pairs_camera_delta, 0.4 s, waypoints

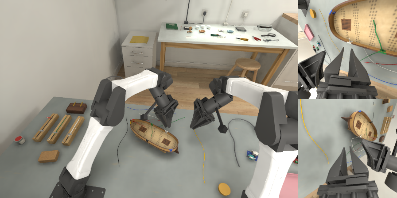R 198 124 674, -66 58 48, -74 -44 -51, 14. L 85 123 707, 49 83 27, -54 4 84, 20. Camera 651, 0 -74 -68

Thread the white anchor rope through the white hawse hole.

R: position x=+0 y=+0 z=+0 | L: position x=-3 y=+13 z=-3 rotation rx=+9.8 ry=-8.1 rz=+3.8
